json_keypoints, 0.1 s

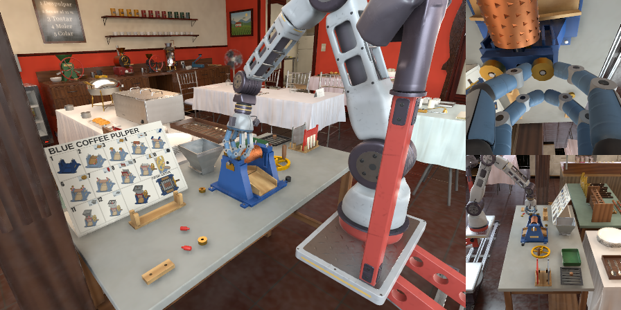R 750 68 179, 0 27 -96, -100 2 1, 21, tips 18 -19 147, 18 18 146, -18 7 143, -18 -6 142. Base. Camera 107 699 550, 67 -64 -38, -70 -71 -3
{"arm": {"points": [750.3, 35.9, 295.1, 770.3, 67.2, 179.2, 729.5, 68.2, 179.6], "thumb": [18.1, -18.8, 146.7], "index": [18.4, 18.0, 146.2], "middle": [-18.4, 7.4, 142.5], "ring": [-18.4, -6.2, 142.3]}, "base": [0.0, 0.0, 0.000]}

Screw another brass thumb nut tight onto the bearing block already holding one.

{"arm": {"points": [749.2, 36.1, 295.1, 761.9, 67.4, 179.3, 736.1, 68.0, 179.5], "thumb": [18.1, -13.4, 145.3], "index": [18.9, 11.1, 144.7], "middle": [-18.4, 10.3, 143.6], "ring": [-18.4, -9.1, 143.4]}, "base": [0.0, 0.1, 0.000]}
